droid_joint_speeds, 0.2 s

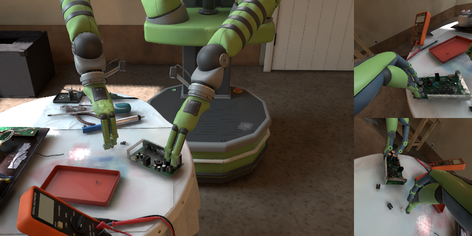R joints 27 58 29 79 -65 20 8, 796 -278 36, 3 -4 -100, 92 40 1, 12, tips 15 27 146, 23 55 144, 6 55 144. L joints -8 81 22 47 -62 24 40, 866 -92 47, 3 -23 -97, -98 20 -8, 24, tips 15 -19 147, 24 -55 146, 6 -61 143. Torso joints 275. Camera 1600 -34 604, -85 -6 -52, -6 100 -2

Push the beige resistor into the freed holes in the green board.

[0.32, 0.29, 0.69, -0.25, 0.34, 0.58, -1.26, 0.89, 0.000, 0.000, 0.000, 0.000, 0.000, 0.000, 0.000, 0.000, 0.000, 0.04, 0.01, 0.04, -0.04, 0.03, 0.02, -0.09, 0.93, 0.000, 0.000, 0.000, 0.000, 0.000, 0.000, 0.000, 0.000, 0.000, 0.000]
